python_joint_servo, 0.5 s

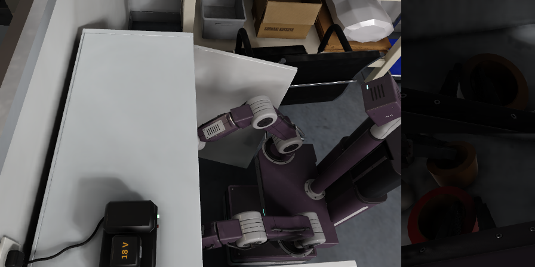R joints -12 31 96 72 20 92, 609 18 37, 61 47 -64, 60 -80 -1, 25. L joints 7 51 60 55 37 106, 727 140 38, 68 -41 -60, -52 -86 0, 27. Torso joints 322. Camera 529 431 1147, -9 -51 -85, -100 4 8
right.servo_j([-0.211, 0.536, 1.669, 1.265, 0.350, 1.610])
right.gripper.move(0.025)
left.servo_j([0.122, 0.888, 1.042, 0.964, 0.641, 1.842])
left.gripper.move(0.027)
torso.move(0.322)

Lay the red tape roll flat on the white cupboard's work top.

right.servo_j([-0.172, 0.416, 1.808, 1.459, 0.389, 1.394])
right.gripper.move(0.001)
left.servo_j([0.157, 0.774, 1.294, 1.383, 0.612, 1.416])
left.gripper.move(0.000)
